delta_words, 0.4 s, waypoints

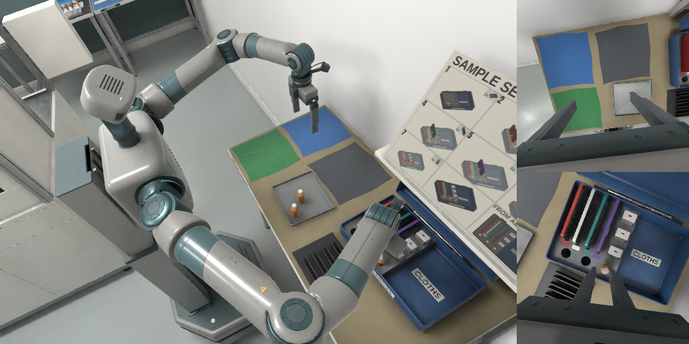R 211 962 413, 13 98 12, 66 0 -76, 32. L 33 809 893, 0 100 0, 40 0 -91, 128. Base. Camera 1078, -14 77 63, 98 18 0

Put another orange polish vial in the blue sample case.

R left 100 up 9 away 127 tipaway 0 L right 0 tipaway 0 B500500500
